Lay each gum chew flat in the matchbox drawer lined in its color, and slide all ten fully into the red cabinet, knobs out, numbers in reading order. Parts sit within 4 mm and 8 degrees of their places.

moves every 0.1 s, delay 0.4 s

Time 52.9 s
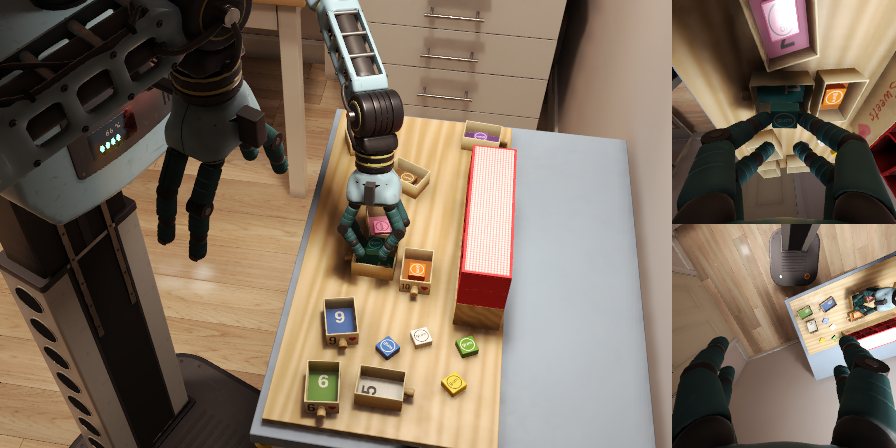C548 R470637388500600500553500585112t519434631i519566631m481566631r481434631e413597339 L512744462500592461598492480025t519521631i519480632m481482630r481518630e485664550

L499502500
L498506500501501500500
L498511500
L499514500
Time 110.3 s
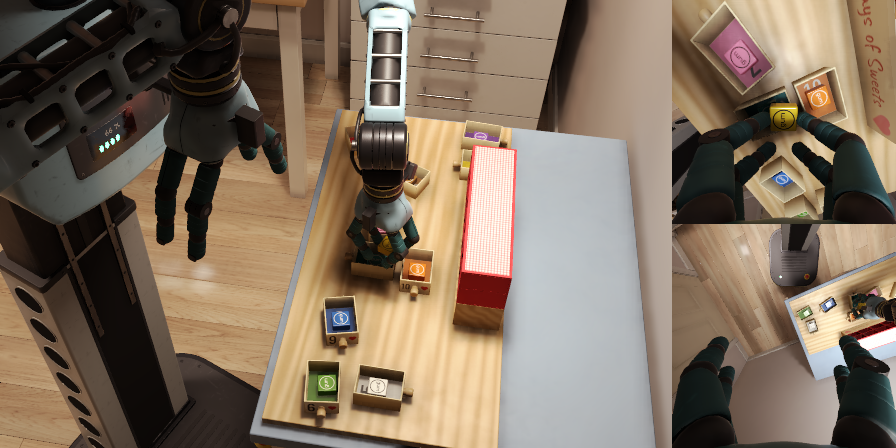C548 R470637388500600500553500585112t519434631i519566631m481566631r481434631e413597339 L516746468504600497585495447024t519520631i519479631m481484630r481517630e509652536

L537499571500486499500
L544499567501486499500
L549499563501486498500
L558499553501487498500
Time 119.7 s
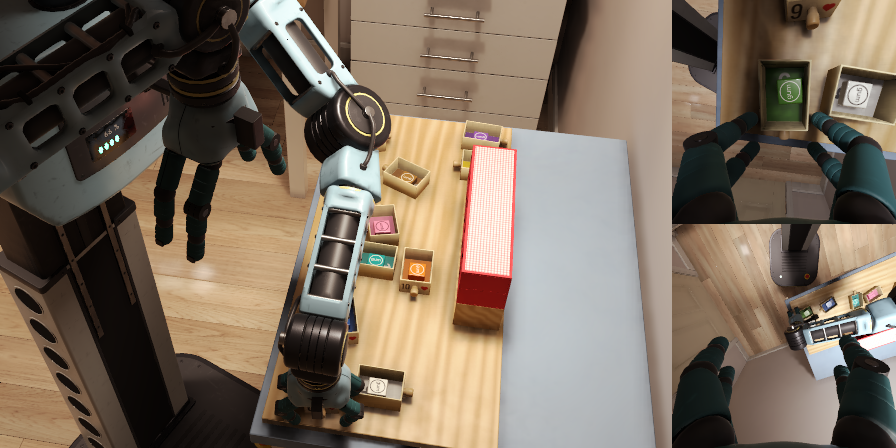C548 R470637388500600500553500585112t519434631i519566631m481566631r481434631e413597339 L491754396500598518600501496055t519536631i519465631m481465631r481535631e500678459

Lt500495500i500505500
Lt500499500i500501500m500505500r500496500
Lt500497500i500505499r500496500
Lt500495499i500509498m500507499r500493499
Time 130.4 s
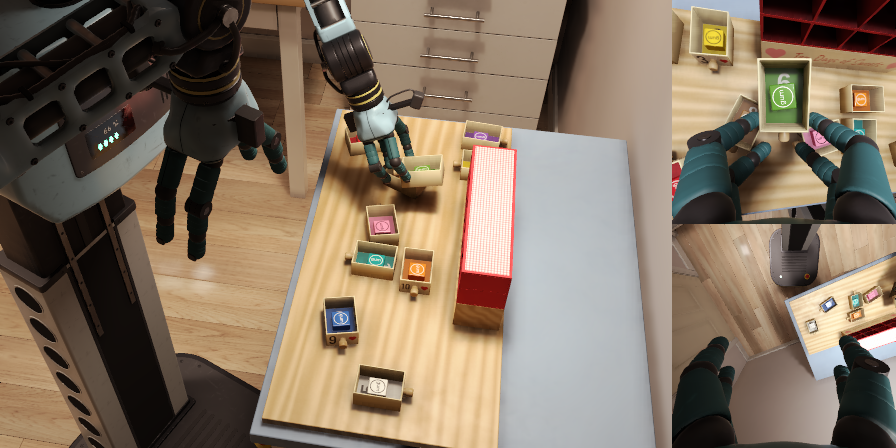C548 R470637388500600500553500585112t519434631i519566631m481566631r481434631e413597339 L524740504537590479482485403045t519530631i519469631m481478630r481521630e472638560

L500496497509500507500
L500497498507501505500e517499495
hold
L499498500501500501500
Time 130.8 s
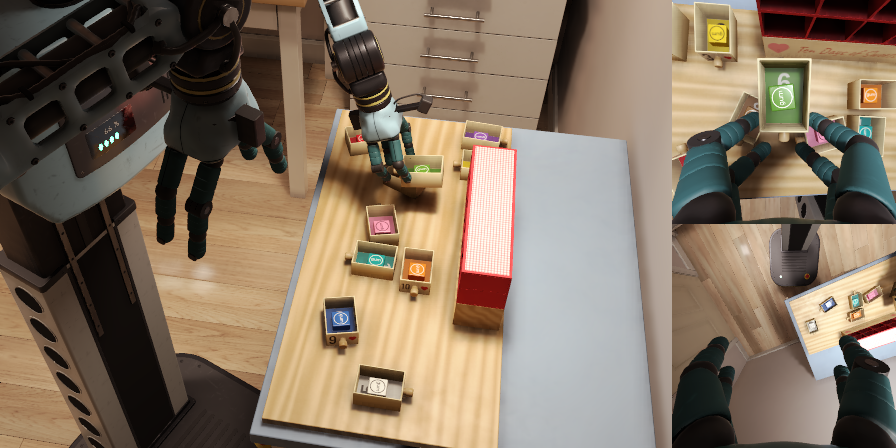C548 R470637388500600500553500585112t519434631i519566631m481566631r481434631e413597339 L524739504531594488483493402045t519530631i519469631m481478630r481521630e476637559

hold
hold
hold
L499499500496500503500
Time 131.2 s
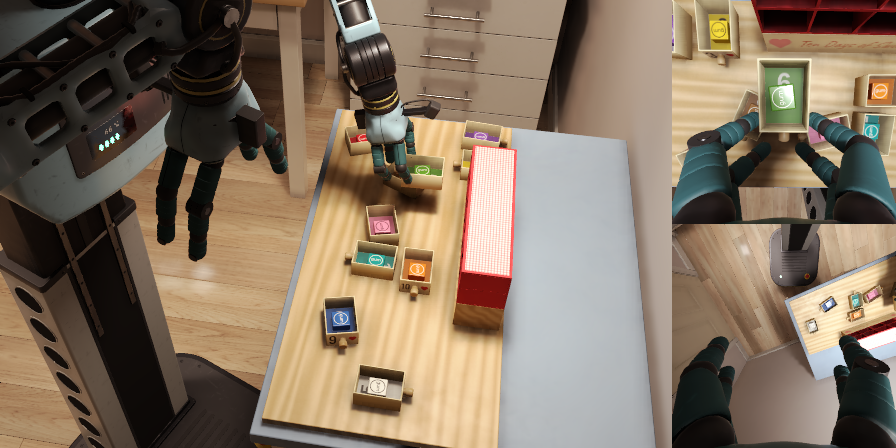C548 R470637388500600500553500585112t519434631i519566631m481566631r481434631e413597339 L524738503524597496483500401045t519530631i519469631m481478630r481521630e482637558

L500499501491500505500
L500499503487500505500
L500499504485500504500
L500499504484500503500
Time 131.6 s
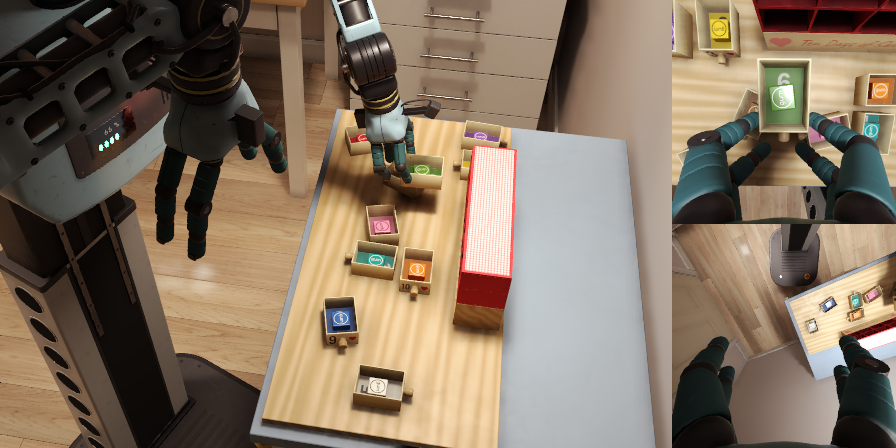C548 R470637388500600500553500585112t519434631i519566631m481566631r481434631e413597339 L524738503524597496483500401045t519530631i519469631m481478630r481521630e482637558

L499499503484500503500
L500499503484500503500
L500500503484500502500
L501500504484500502500
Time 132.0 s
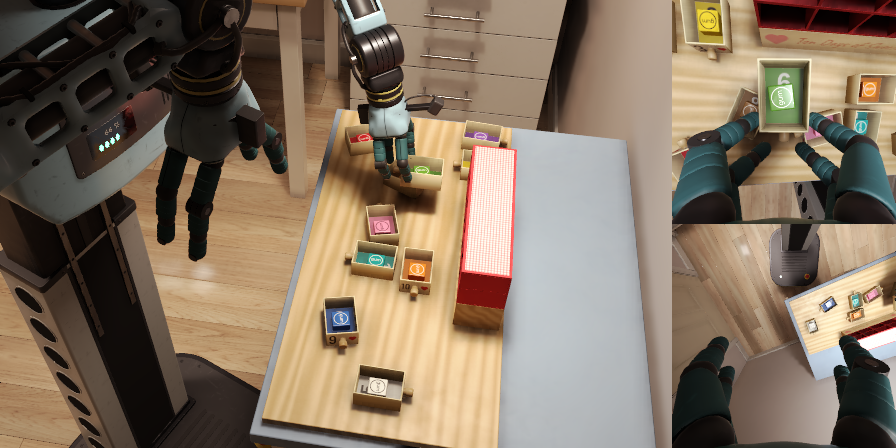C548 R470637388500600500553500585112t519434631i519566631m481566631r481434631e413597339 L524738504519597484483487402045t519530631i519469631m481478630r481521630e479635559

L500501504485500502500
L500500504485499502500
L500500503486500502500
L499499501494500501500
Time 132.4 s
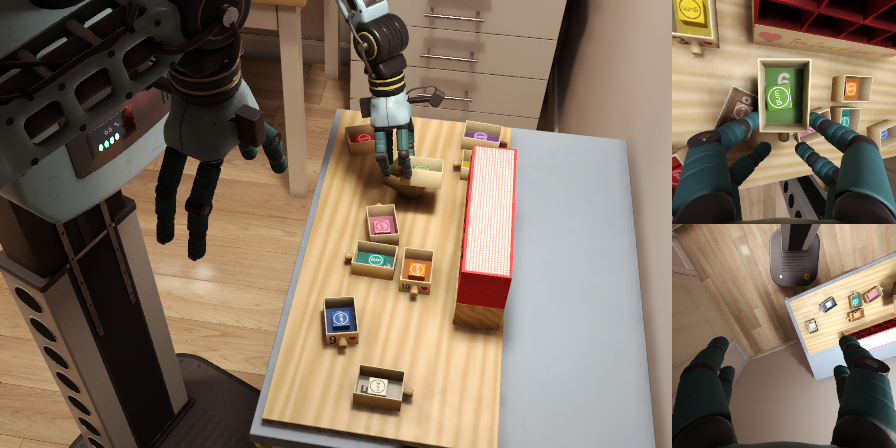C548 R470637388500600500553500585112t519434631i519566631m481566631r481434631e413597339 L524738504515593467484469406045t519530631i519469631m481478630r481521630e476633559

L499498499503500499500i500509499r500501500
L498498497511500498500
L498498495514500497500
L498498494515500497500
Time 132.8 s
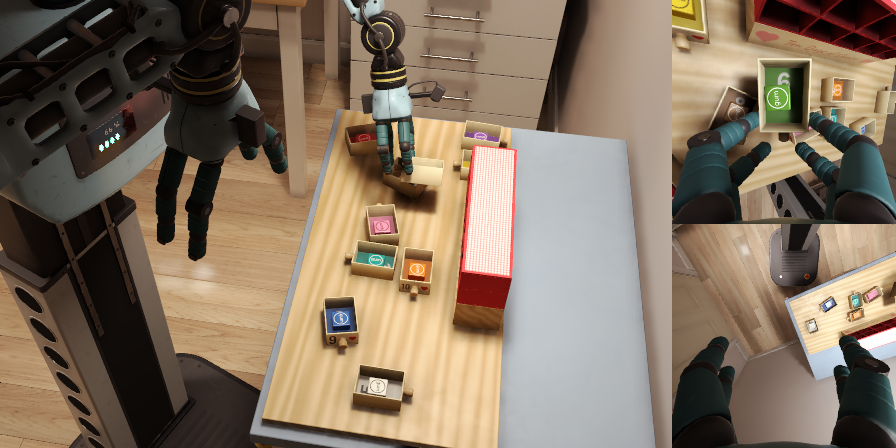C548 R470637388500600500553500585112t519434631i519566631m481566631r481434631e413597339 L524738505513587452485454412045t519530631i519469631m481478630r481521630e473635560

L498498494515500497500
L498498495516500497500
L499498496516500496500
L499498497516500496500
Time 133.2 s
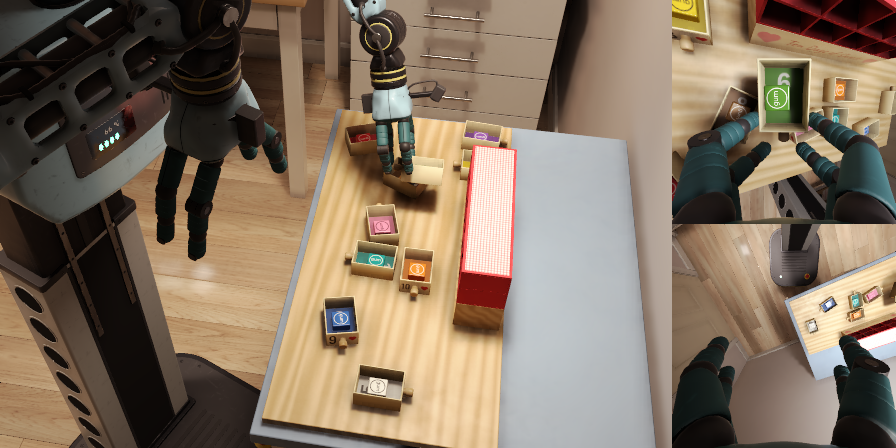C548 R470637388500600500553500585112t519434631i519566631m481566631r481434631e413597339 L524738505514590458485460410045t519530631i519469631m481478630r481521630e476632559

L499498496516500496500
L499498496516500497500
L499498497515500497500
L500499498511500498500
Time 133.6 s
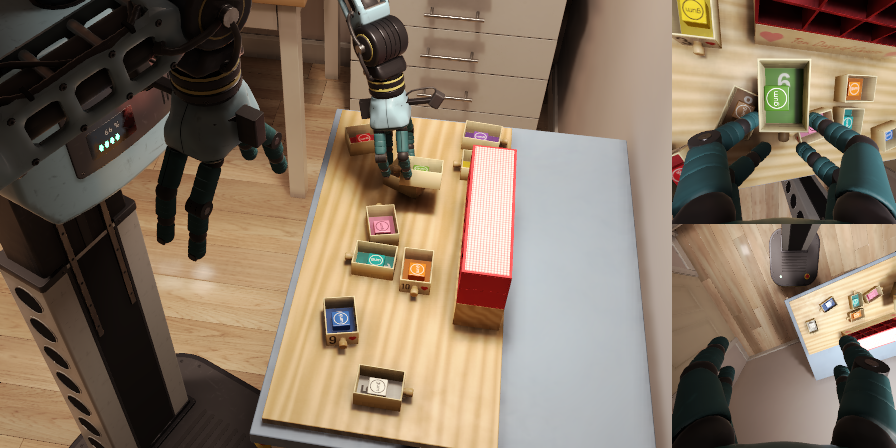C548 R470637388500600500553500585112t519434631i519566631m481566631r481434631e413597339 L524738504517596476483479404045t519530631i519469631m481478630r481522630e480631558

L499499499
hold
hold
hold
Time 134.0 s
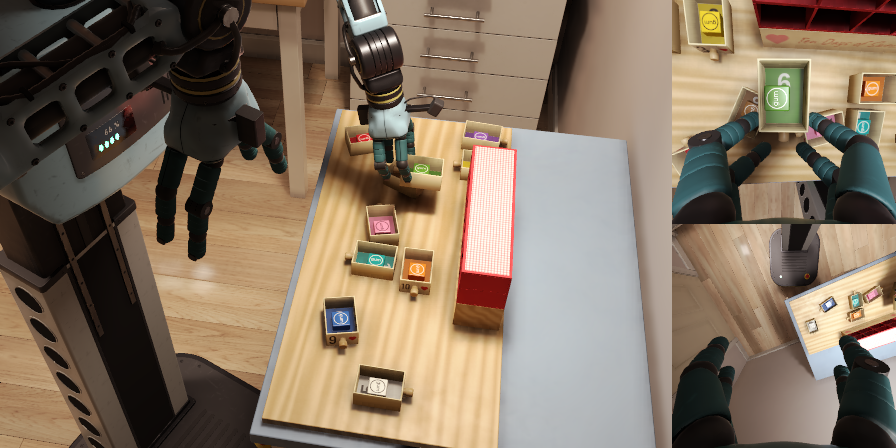C548 R470637388500600500553500585112t519434631i519566631m481566631r481434631e413597339 L524738503520598491483494402045t519530631i519469631m481478630r481522630e483633557

L499499498504500499500
L499499497508500498500
L499499497511500499500
L499498497512500500500
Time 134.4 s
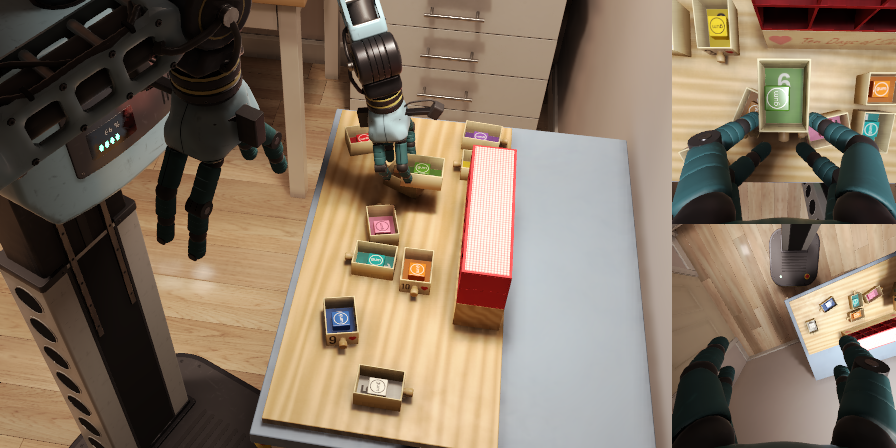C548 R470637388500600500553500585112t519434631i519566631m481566631r481434631e413597339 L524738503521598496483500401045t519530631i519469631m481478630r481522630e485634556

L500498497512500502500
L499498497512500502500
L499498497512500503500
L499498497513500503500
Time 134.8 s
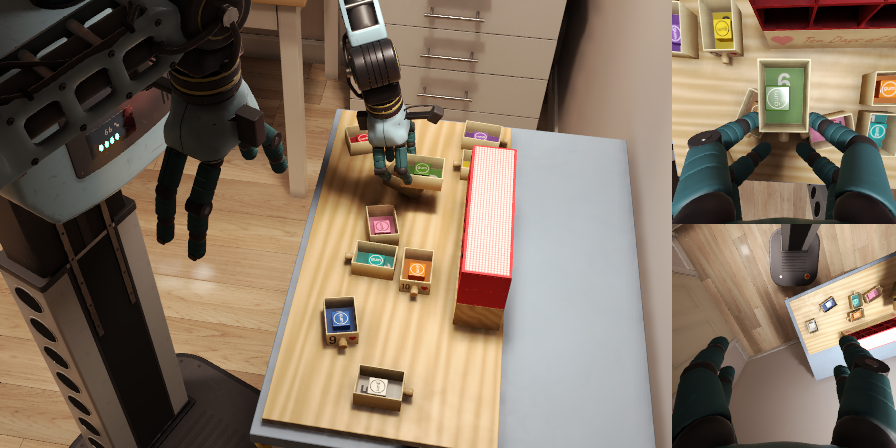C548 R470637388500600500553500585112t519434631i519566631m481566631r481434631e413597339 L524738503522598504483508402045t519530631i519469631m481478630r481522630e488635555

L500498496513500503500
L500498496511500502500
L499499498505500501500
L498499500497500499500
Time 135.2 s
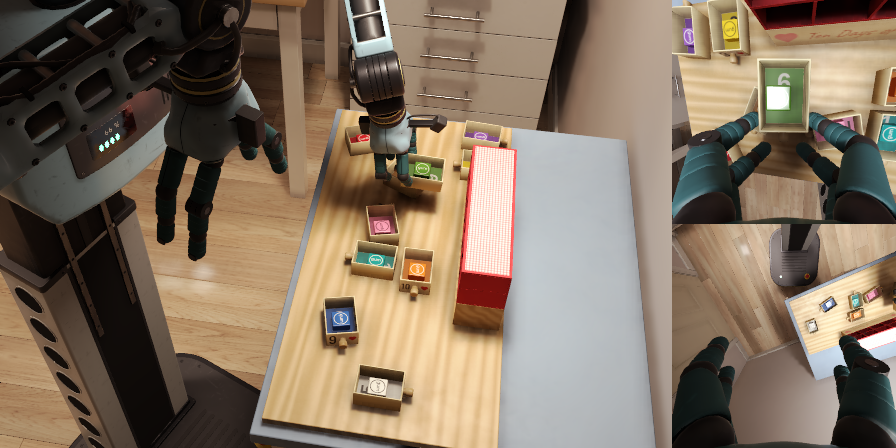C548 R470637388500600500553500585112t519434631i519566631m481566631r481434631e413597339 L524737502518596519482522404045t519530631i519469631m481478630r481522630e496639551

L498500503492500498500
L497500504489500497500
L497500503488500497500
L498500503488500497500
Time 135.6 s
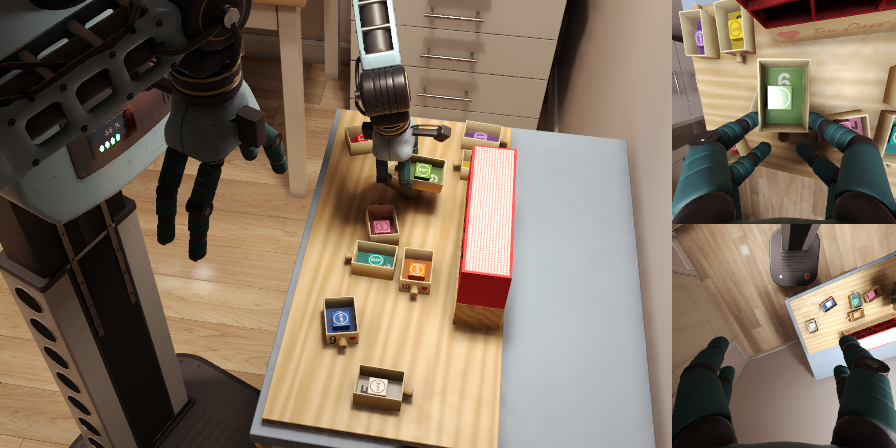C548 R470637388500600500553500585112t519434631i519566631m481566631r481434631e413597339 L524737501517595526482529406045t519530631i519469631m481478630r481522630e500641548

L499501502488500497500
L499501502488500497500
L498501502488500497500e480493512
L498500503488500497500
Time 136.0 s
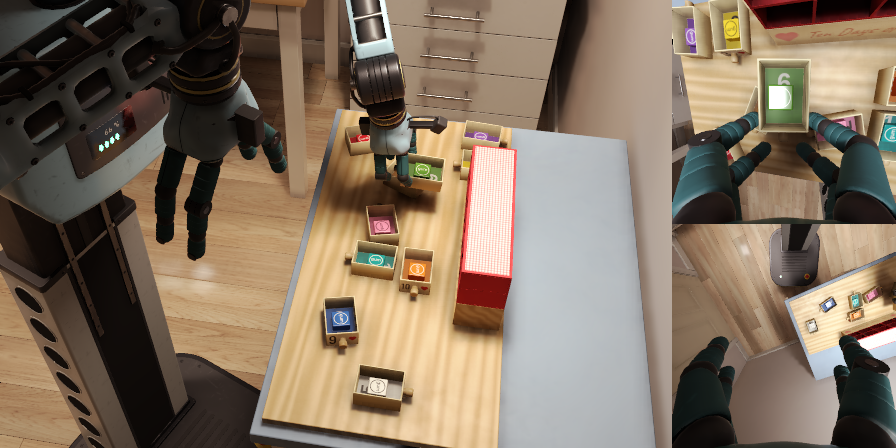C548 R470637388500600500553500585112t519434631i519566631m481566631r481434631e413597339 L524737502519597516483519403045t519530631i519469631m481478630r481522630e495639551

L498500502491500497500
hold
hold
hold
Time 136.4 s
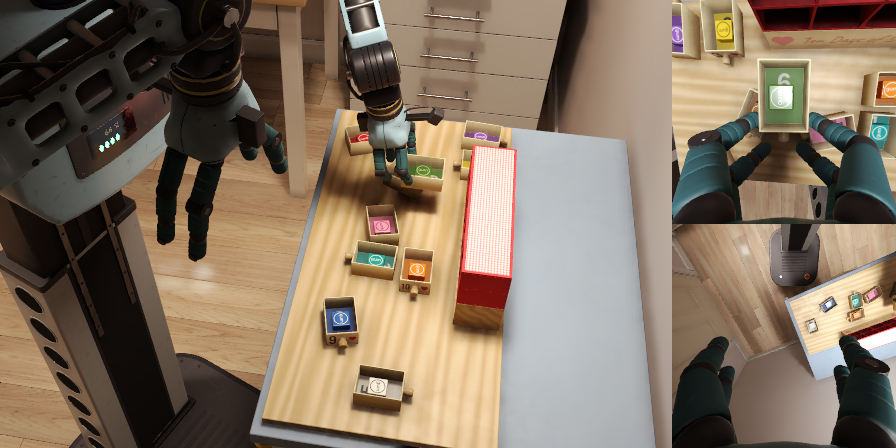C548 R470637388500600500553500585112t519434631i519566631m481566631r481434631e413597339 L524738503522597503483507402045t519530631i519469631m481478630r481522630e489636555

hold
hold
L499498499503500503500
L499497499507500505500
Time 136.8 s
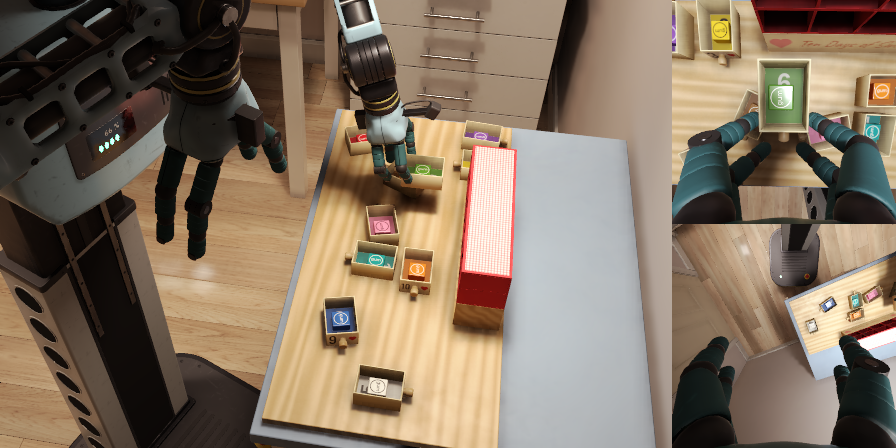C548 R470637388500600500553500585112t519434631i519566631m481566631r481434631e413597340 L524738503524597497483501401045t519530631i519469631m481478630r481522630e485635556

L500496498509500506500
L501496497510500506500
L501497497510500506500
L500497497511500505500
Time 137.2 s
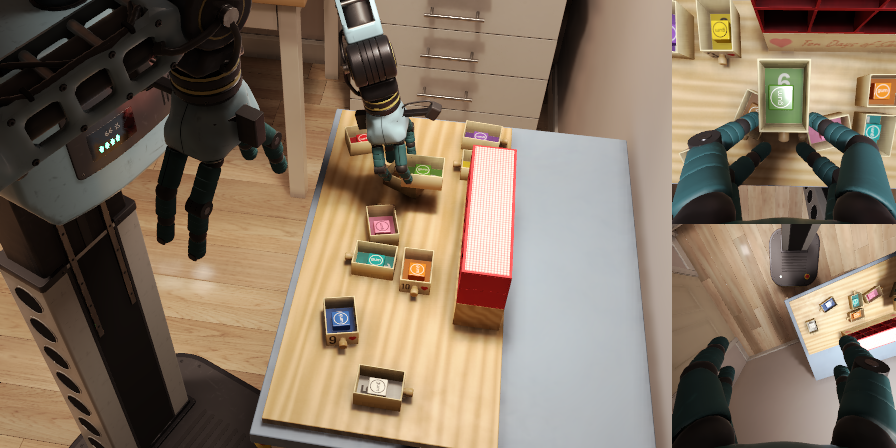C548 R470637388500600500553500585112t519434631i519566631m481566631r481434631e413597340 L524738503522598499483503401045t519530631i519469631m481478630r481522630e486635556

L500497497511500505500
L500497497510500505500
L500497497510500505500
L500497497509500505500
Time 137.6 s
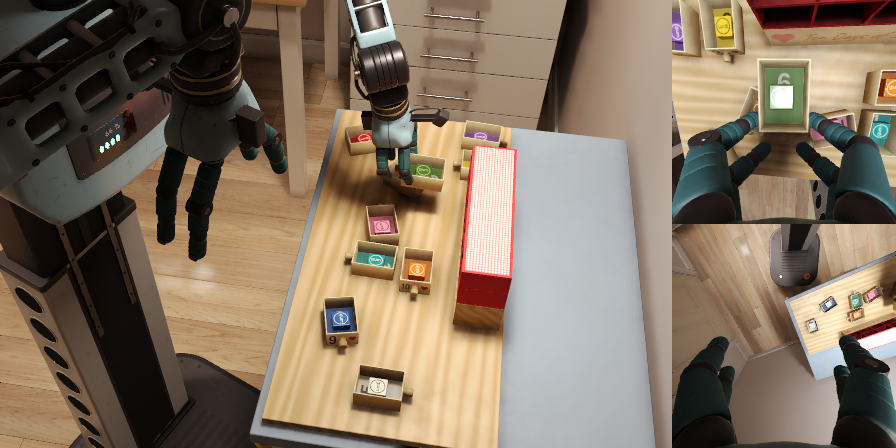C548 R470637388500600500553500585112t519434631i519566631m481566631r481434631e413597340 L525737502515598510483513402045t519530631i519469631m481478630r481522630e492637553

L499498498504500502500
L499499500498500498500
L497501502493499496500
L497501503491500495500
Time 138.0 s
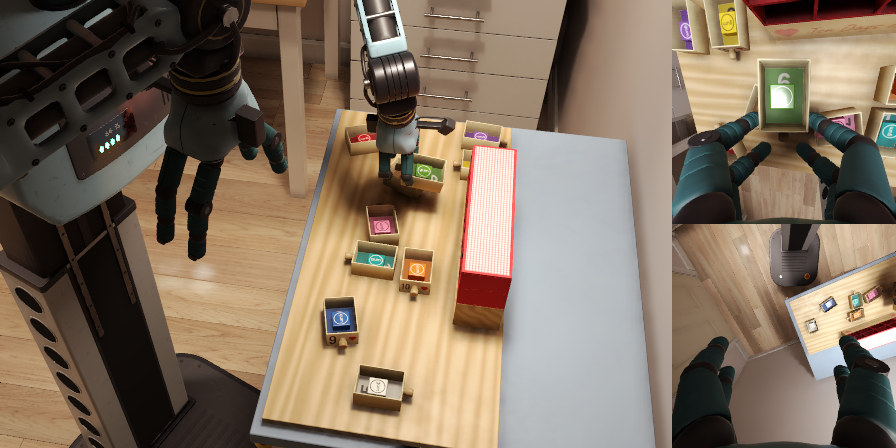C548 R470637388500600500553500585112t519434631i519566631m481566631r481434631e413597340 L525736502510597521482523404045t519530631i519469631m481478630r481522630e497640549

L497501503490500495500
L497501503490500494500
L497502502490500494500
L497502502490500494500
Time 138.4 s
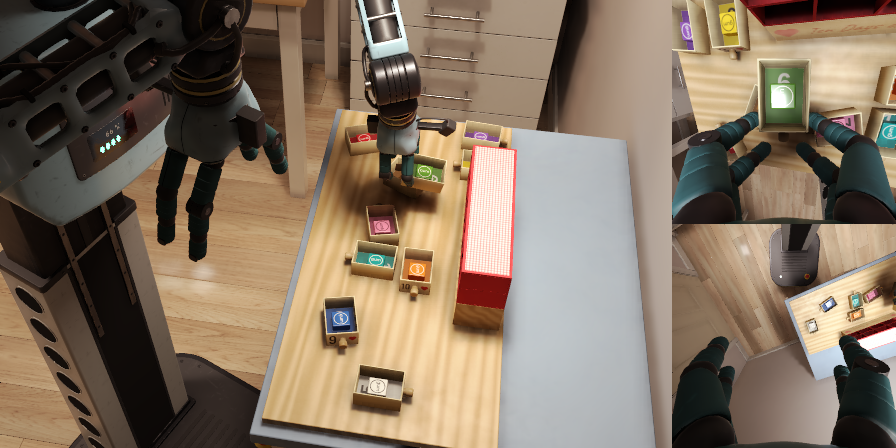C548 R470637388500600500553500585112t519434631i519566631m481566631r481434631e413597340 L525737502511598519482520404045t519530631i519469631m481478630r481522630e497639550

L498502502490500494500
L498501502490500495500
L497501502
L498500501496500498500
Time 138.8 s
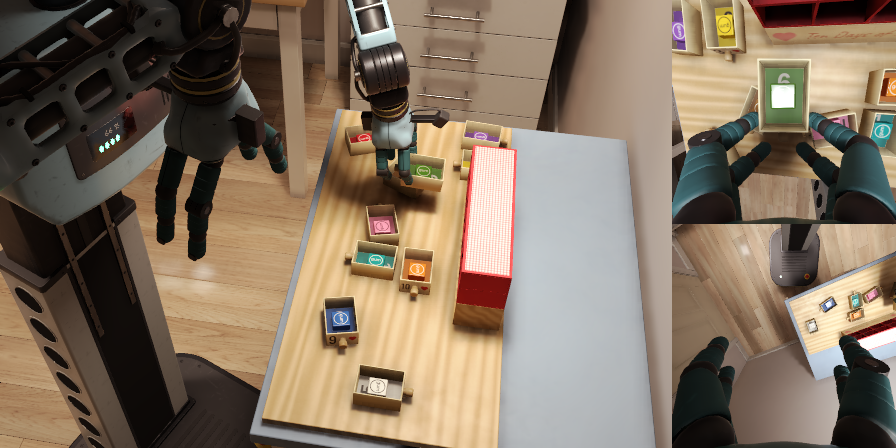C548 R470637388500600500553500585112t519434631i519566631m481566631r481434631e413597340 L524737503517598508483511402045t519530631i519469631m481478630r481522630e491637553

hold
hold
hold
hold
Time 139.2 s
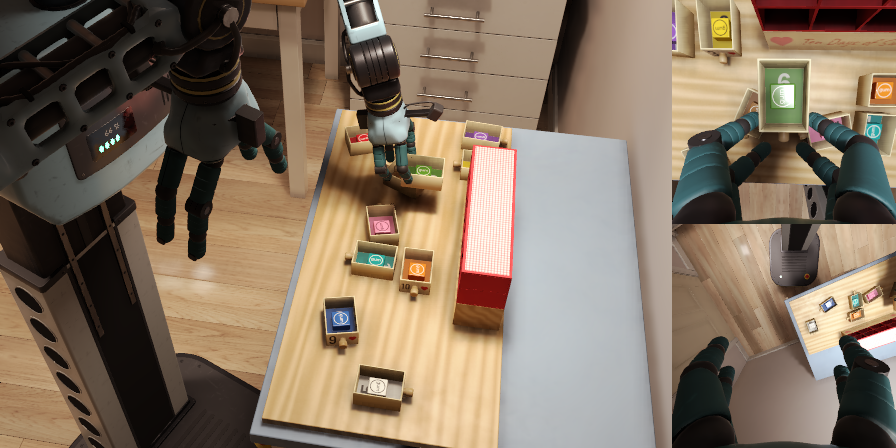C548 R470637388500600500553500585112t519434631i519566631m481566631r481434631e413597340 L524738503522597498484502401045t519530631i519469631m481478630r481522630e486634556

L502499499
L506500498
L511501497
L514502497
L516503496
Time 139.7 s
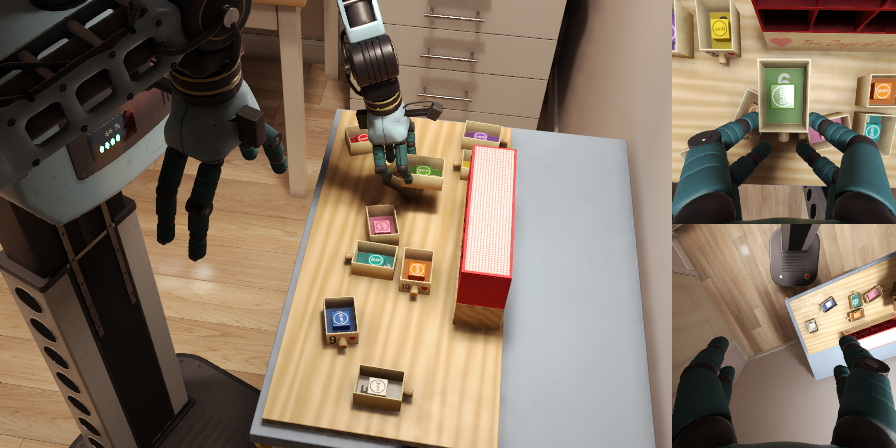C548 R470637388500600500553500585112t519434631i519566631m481566631r481434631e413597340 L524738503523597498484501401045t519530631i519469631m481478630r481522630e486634556

L515503497500501500500
L512502497
L509501498
hold
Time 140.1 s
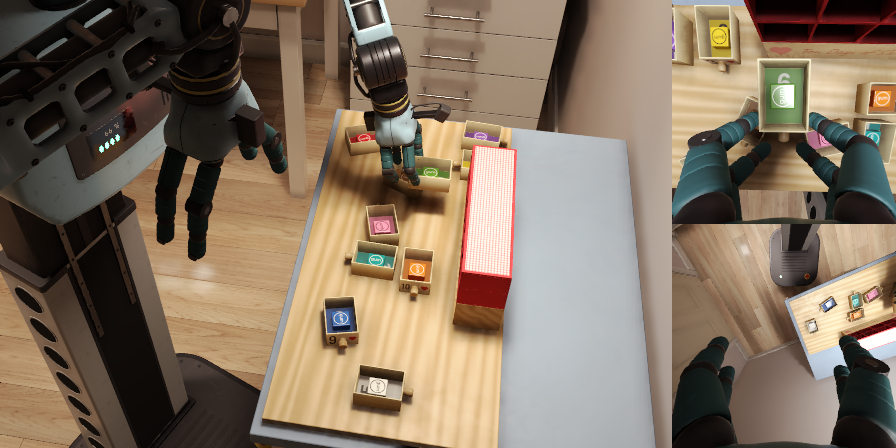C548 R470637388500600500553500585112t519434631i519566631m481566631r481434631e413597340 L528739502523597498484501401045t519530631i519469631m481478630r481522630e488635555

hold
hold
hold
L502499499
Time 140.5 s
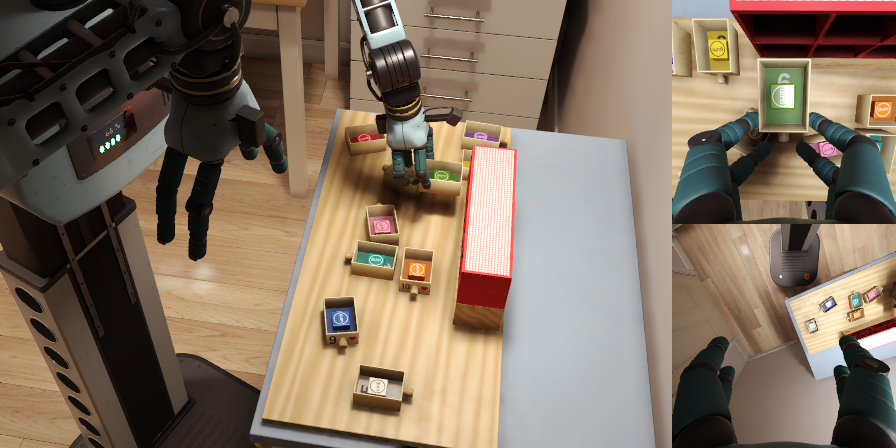C548 R470637388500600500553500585112t519434631i519566631m481566631r481434631e413597340 L532740501522597497483501402045t519530631i519469631m481478630r481522630e491637554

L506500498
L509499498
L511499498
L515499497
L519499496
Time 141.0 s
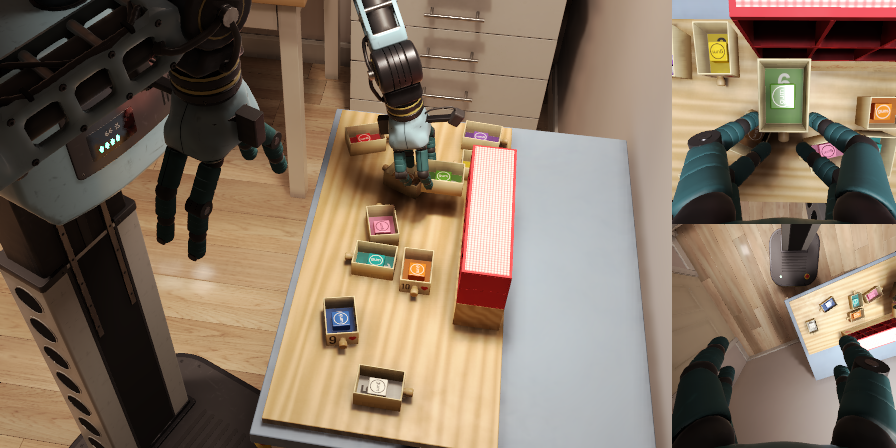C548 R470637388500600500553500585112t519434631i519566631m481566631r481434631e413597340 L533740501523597497483501402045t519530631i519469631m481478630r481522630e491637553

L522499495
L522499495
L520499495500500499500
L516499496t500496500i500507499
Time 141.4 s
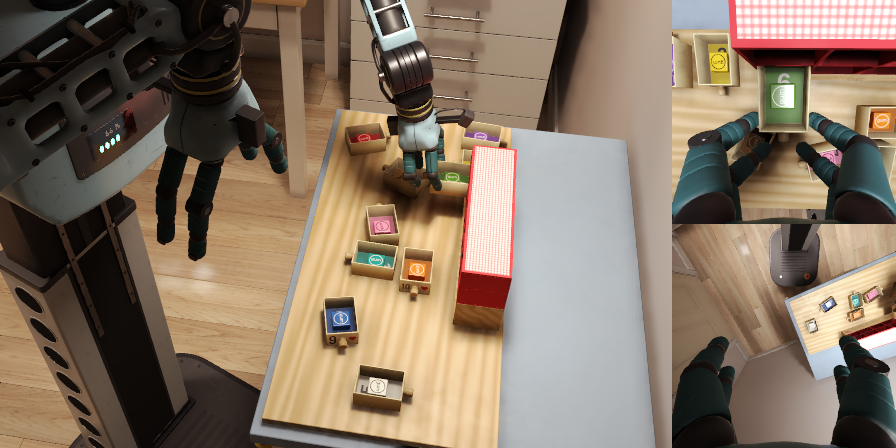C548 R470637388500600500553500585112t519434631i519566631m481566631r481434631e413597340 L537740501522597497483501402045t519530631i519469631m481478630r481522630e493637552

Lt500499500i500502500
Lt500501500i500499500m500499500r500501500
L500499500t500503500i500497500m500496500r500504500
Lt500505500i500495500m500494500r500506500
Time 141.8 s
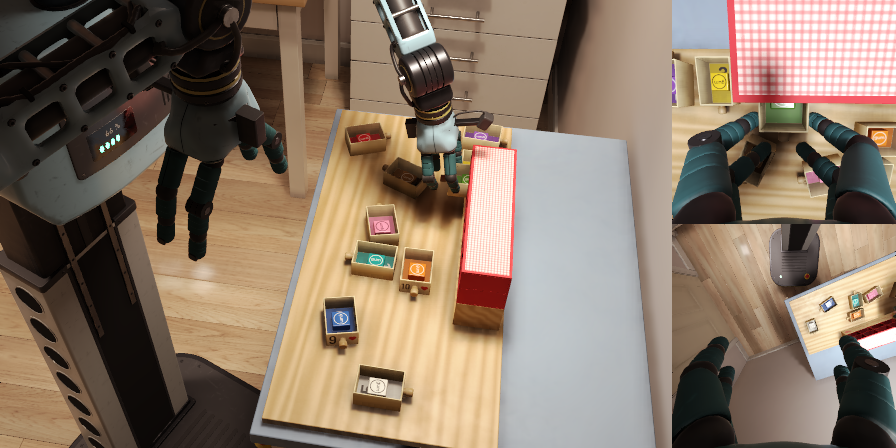C548 R470637388500600500553500585112t519434631i519566631m481566631r481434631e413597340 L545740499522597497483501402045t519530631i519469631m481478630r481522630e497639550

Lt500508500i500492500m500488501r500513501
Lt500504500i500496500m500489501r500512501
Lt500501500m500491501
L497499500
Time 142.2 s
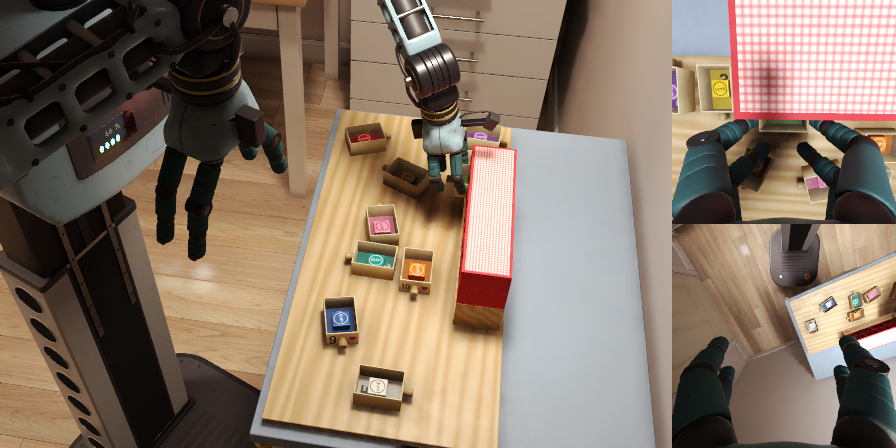C548 R470637388500600500553500585112t519434631i519566631m481566631r481434631e413597340 L547740499523597497483501402051t519533631i519466631m481475630r481525630e498640549

L489499501
L480499502500500501500
L474501499m500499500r500501500
L472503494i500501500
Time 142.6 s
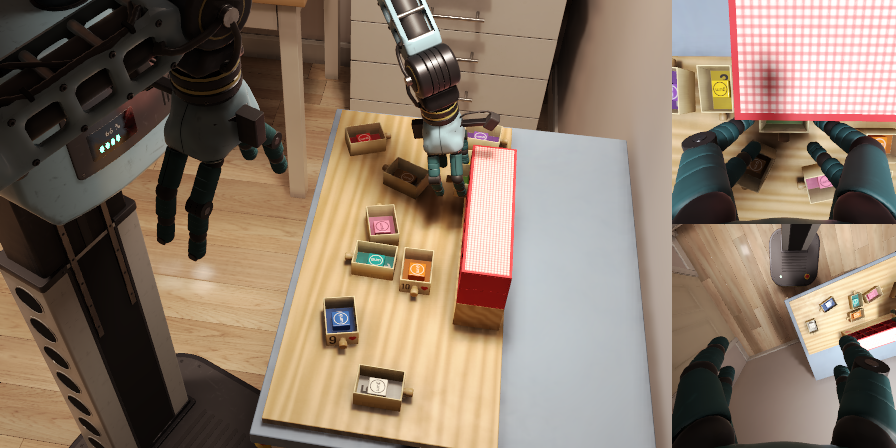C548 R470637388500600500553500585112t519434631i519566631m481566631r481434631e413597340 L547740499523597497483501402059t519538631i519462632m481465631r481535631e498640549

L476505485500500501500
L482506479
L491505478499500501500
L499503483
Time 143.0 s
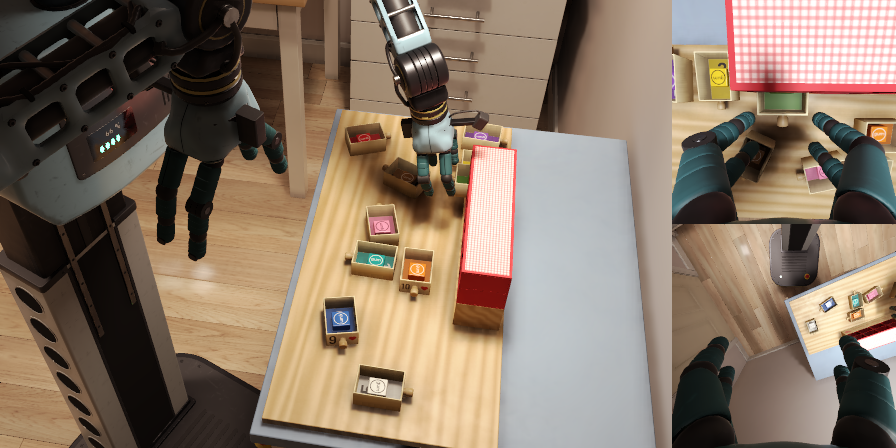C548 R470637388500600500553500585112t519434631i519566631m481566631r481434631e413597340 L540740499522597497483501402059t519537631i519462632m481464631r481536631e496639551

L506501489
L512500493
L515499495
L516499496
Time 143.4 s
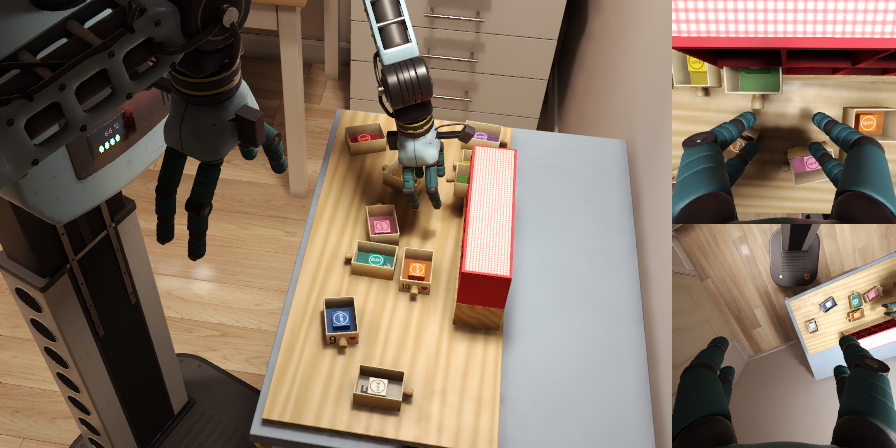C548 R470637388500600500553500585112t519434631i519566631m481566631r481434631e413597340 L536742493522598497483501402058t519537631i519463632m481463631r481537631e498640549

hold
L506499499
hold
hold
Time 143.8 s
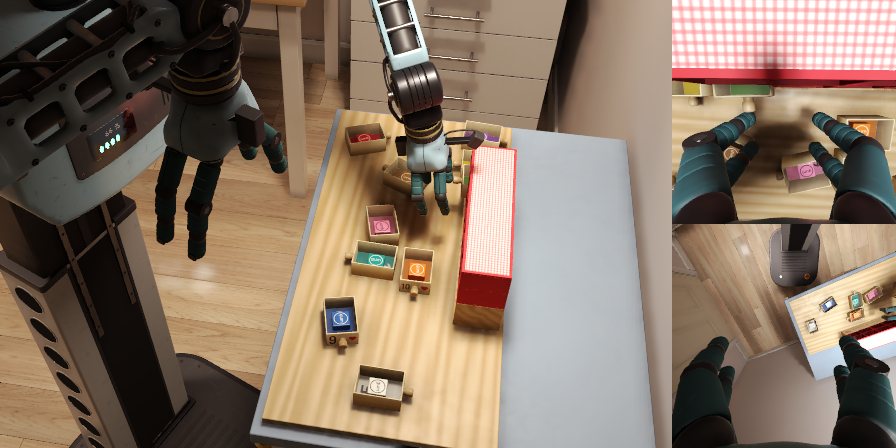C548 R470637388500600500553500585112t519434631i519566631m481566631r481434631e413597340 L540742491521598497483500401058t519537631i519463632m481463631r481537631e501642547

Li500501499
hold
L498499499500501500500
L496500500500504500500
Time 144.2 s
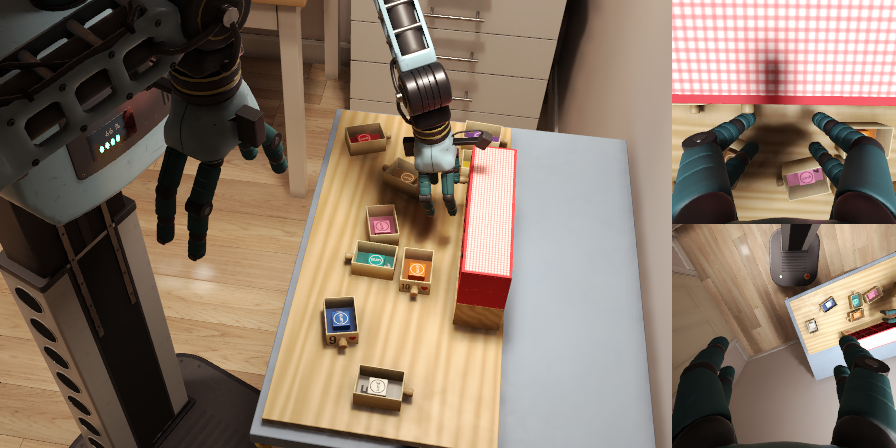C548 R470637388500600500553500585112t519434631i519566631m481566631r481434631e413597340 L542742491521598497483500401059t519537631i519462632m481463631r481537631e502642546

L491501502501511501500t500501500i500499500m500499500r500501500
L484502505501521502500
L476503507502531503500
L470504508502540504500m500499500r500501500
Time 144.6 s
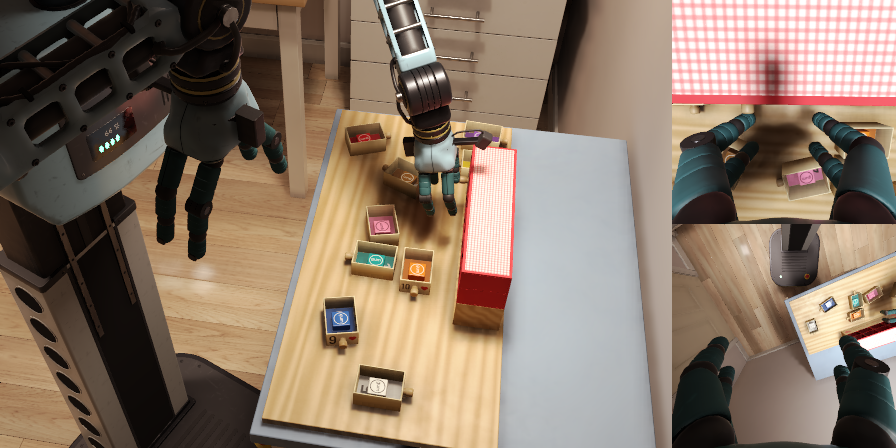C548 R470637388500600500553500585112t519434631i519566631m481566631r481434631e413597340 L542742490521598496482500402058t519537631i519463631m481463631r481537631e502642546

L466505508503545505500
L466505507504548505500
L466506506504548504500
L468506504505548504500
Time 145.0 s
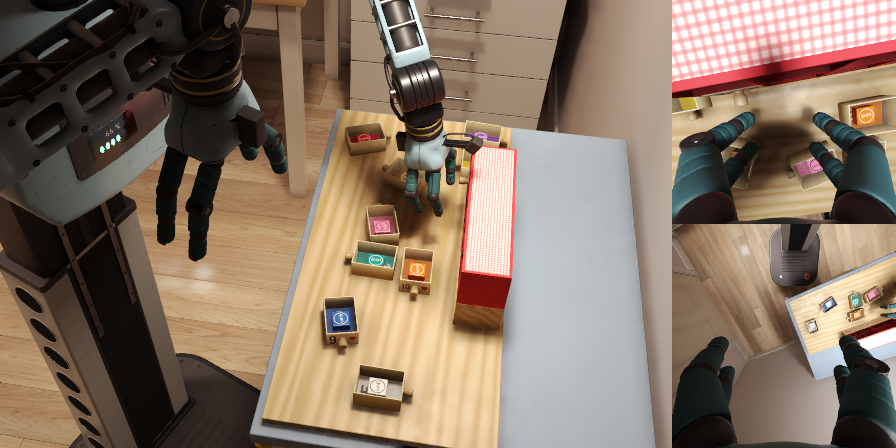C548 R470637388500600500553500585112t519434631i519566631m481566631r481434631e413597340 L536743492517598493454501411060t519538631i519462631m481463631r481537631e499641548

L469505502505546503500
L472504501505543502500
L477504500504535502500
L484502500503525501500
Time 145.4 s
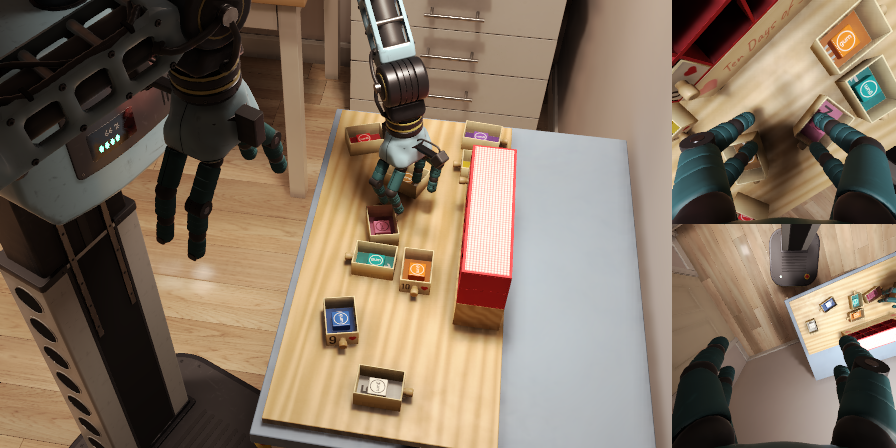C548 R470637388500600500553500585112t519434631i519566631m481566631r481434631e413597340 L526745494508599490419501441060t519538631i519462631m481462631r481538631e497640550

L490501500502514501500
hold
hold
hold
